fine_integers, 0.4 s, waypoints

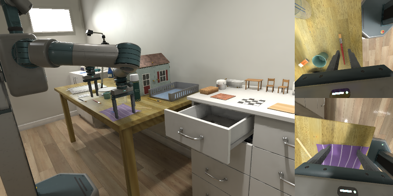R 491 -239 89, 0 0 -100, -100 1 0, 110. L 481 219 140, 0 0 -100, -100 -1 0, 34. Base. Camera -23 -1204 484, 56 78 -27, 79 -60 -9
49119,-23880,8914,-22063,22319,37,10985,48098,21930,13993,22281,-22098,-35,3416,0,0,0

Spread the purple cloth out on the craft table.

49141,-29497,12111,-22097,22362,-25,10994,48135,21836,14018,22284,-22102,-47,3416,5,8,0
